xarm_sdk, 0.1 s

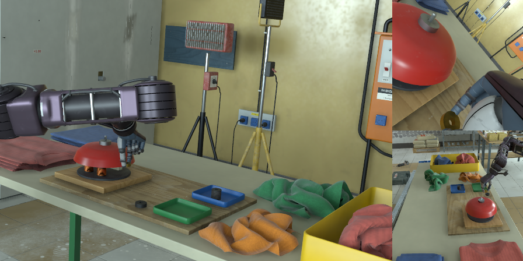R 471 -168 110, 3 1 -100, 97 25 4, 12, tips 13 20 104, 13 52 105, 5 38 53, -9 35 48, -18 34 43. Base. Camera -644 -1062 505, 84 51 -20, 53 -84 7
arm.set_servo_cartesian([471.4, -168.4, 109.5, 177.9, 0.0, 104.4])
arm.set_gripper_position(124)
arm.move_thumb(12.6, 20.4, 104.3)
arm.move_index(13.2, 52.0, 105.3)
arm.move_middle(5.4, 37.5, 53.3)
arm.move_ring(-8.8, 34.6, 47.7)
arm.move_little(-18.0, 34.4, 43.4)
base.move(0.0, 0.0, 0.0)

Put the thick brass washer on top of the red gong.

arm.set_servo_cartesian([493.2, -122.6, 136.1, 177.6, 0.2, 107.9])
arm.set_gripper_position(0)
arm.move_thumb(13.6, 32.7, 101.5)
arm.move_index(15.4, 40.1, 101.3)
arm.move_middle(5.4, 37.5, 53.2)
arm.move_ring(-8.9, 34.8, 47.4)
arm.move_little(-17.6, 34.4, 43.5)
